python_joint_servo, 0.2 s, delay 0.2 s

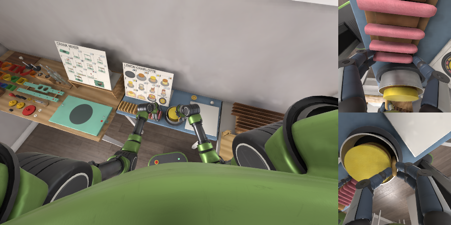R joints -8 -14 111 17 -62 154, 419 -141 96, -4 1 -100, -85 -52 3, 6, tips 0 -12 144, 12 10 146, -12 10 146. L joints -17 3 81 23 -47 169, 496 19 29, -12 -25 -96, 91 -41 -1, 79, tips 0 48 145, 12 -48 147, -12 -49 147. Torso joints 770. Base. Camera 93 -9 933, 41 -6 -91, -14 -99 0
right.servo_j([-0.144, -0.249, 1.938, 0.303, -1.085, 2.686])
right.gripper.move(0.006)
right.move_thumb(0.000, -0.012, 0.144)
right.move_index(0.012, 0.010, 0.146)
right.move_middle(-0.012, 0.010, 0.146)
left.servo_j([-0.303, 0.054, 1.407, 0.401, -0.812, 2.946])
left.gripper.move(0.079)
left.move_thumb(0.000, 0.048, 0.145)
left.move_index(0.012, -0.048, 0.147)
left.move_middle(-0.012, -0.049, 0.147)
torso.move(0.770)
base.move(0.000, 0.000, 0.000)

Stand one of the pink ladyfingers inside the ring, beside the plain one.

right.servo_j([-0.145, -0.250, 1.949, 0.301, -1.094, 2.689])
right.gripper.move(0.010)
right.move_thumb(0.000, -0.016, 0.144)
right.move_index(0.012, 0.013, 0.146)
right.move_middle(-0.012, 0.013, 0.146)
left.servo_j([-0.270, -0.089, 1.626, 0.575, -0.701, 2.757])
left.gripper.move(0.064)
left.move_thumb(0.000, 0.045, 0.145)
left.move_index(0.012, -0.045, 0.147)
left.move_middle(-0.012, -0.046, 0.147)
